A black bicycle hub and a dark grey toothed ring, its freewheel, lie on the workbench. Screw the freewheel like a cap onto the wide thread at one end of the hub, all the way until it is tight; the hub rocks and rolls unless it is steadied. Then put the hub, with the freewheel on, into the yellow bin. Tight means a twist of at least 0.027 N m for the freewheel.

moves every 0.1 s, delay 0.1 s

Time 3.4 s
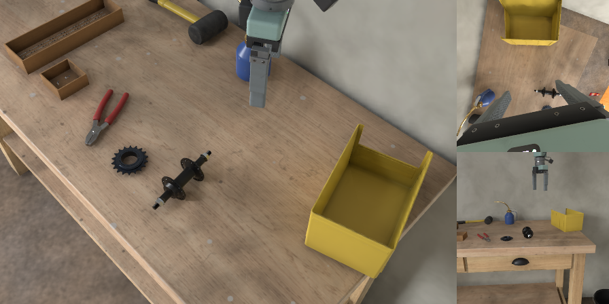C552 R514643402500600500475500403110e464550403

B500452536
B500459531
B500466526
B500473521
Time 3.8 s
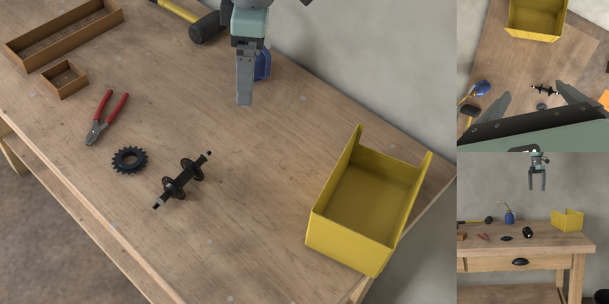C552 R508643403500600500486500401110e457550398

B500480515
B500489509
hold
hold
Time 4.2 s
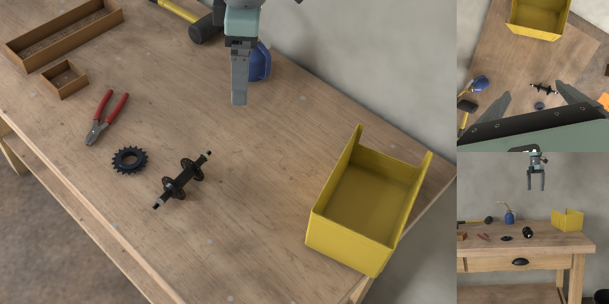C552 R505643404500600500490500401110e454550396

hold
hold
hold
R500503500e500503500
R500511500e500511500
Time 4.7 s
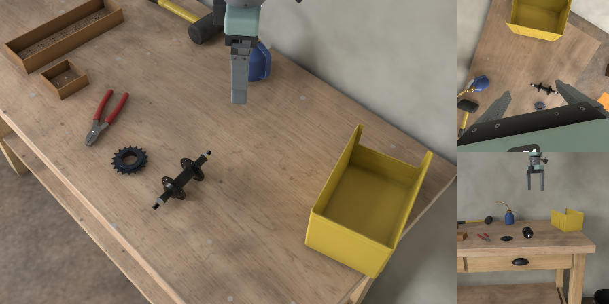C552 R506643404500600500490500401110e454550397

R500519500e500519500
R500524500e500523500
R500522500e499522499
R500518500e500518500
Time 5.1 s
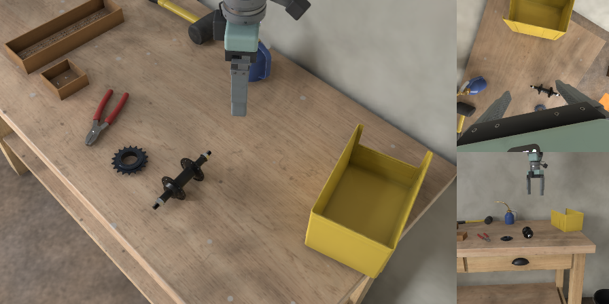C552 R505652404500600500490500401110e455557396

R500509500
hold
hold
hold
